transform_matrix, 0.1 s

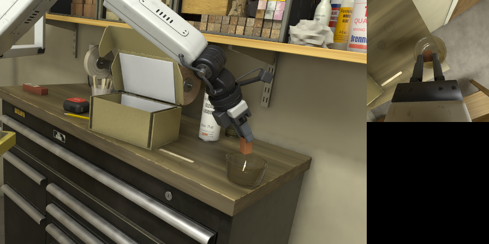R 726 -51 117, 57 22 -79, 36 -93 0, 19. Camera 511 -751 321, 10 96 -26, 99 -7 12
matrix: 0.739 0.356 0.572 0.726 0.280 -0.934 0.220 -0.051 0.613 -0.002 -0.790 0.117; gripper: 0.019

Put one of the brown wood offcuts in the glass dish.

matrix: 0.739 0.356 0.572 0.727 0.280 -0.935 0.219 -0.051 0.613 -0.002 -0.790 0.117; gripper: 0.013
